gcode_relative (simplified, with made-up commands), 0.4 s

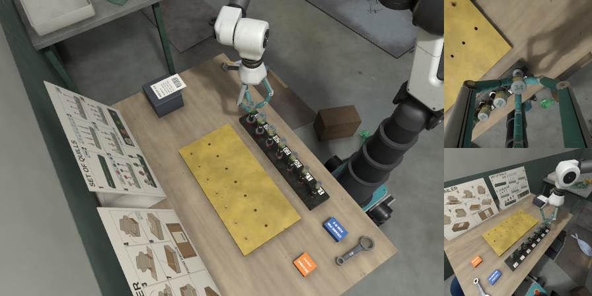R 346 -355 118, -4 1 -100, -97 -26 4, 30, tips 0 -20 198, 19 12 199, -19 11 199. Base. Camera 765 130 946, -25 -43 -87, -82 57 -4

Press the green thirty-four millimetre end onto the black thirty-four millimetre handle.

G91 G1 X-0.3 Y-0.4 Z0.6 A0.0 B0.0 C0.0 S35.7
M100 (thumb) 0.0 -4.8 0.8
M100 (index) 4.2 2.7 1.0
M100 (middle) -4.9 3.6 1.0
